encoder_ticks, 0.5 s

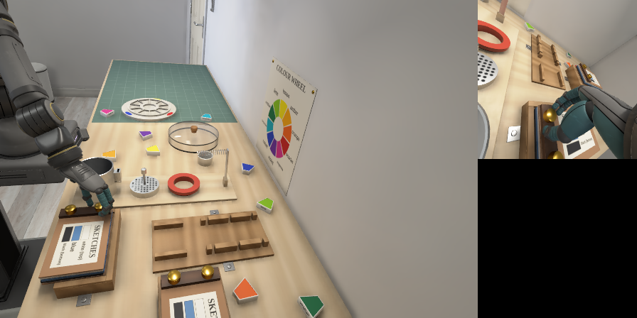R joints 64 10 5 121 32 17 -45, 312 -350 874, -1 1 -100, 73 -68 -2, 32, tips 13 18 104, 19 63 105, 5 61 105. Torso joints 468. Base. Camera 437 -879 1350, 29 79 -54, 95 -27 13
2781,2159,2104,3427,2416,2239,1532,32,13,18,104,19,63,105,5,61,105,468,0,0,2048

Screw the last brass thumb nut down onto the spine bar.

2963,2384,2228,3116,2430,2750,840,29,13,18,104,20,59,105,5,60,105,468,0,0,2048
